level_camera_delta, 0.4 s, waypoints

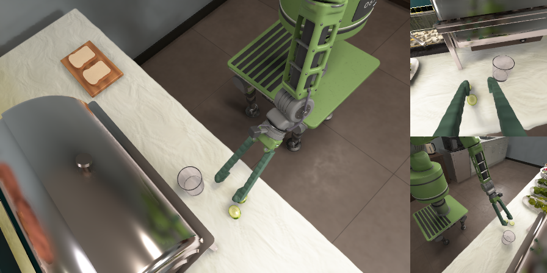R -39 849 248, -57 67 -47, -64 -1 77, 60. Camera 927, -12 89 44, 99 14 0

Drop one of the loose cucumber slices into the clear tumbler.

R537534488486488514500
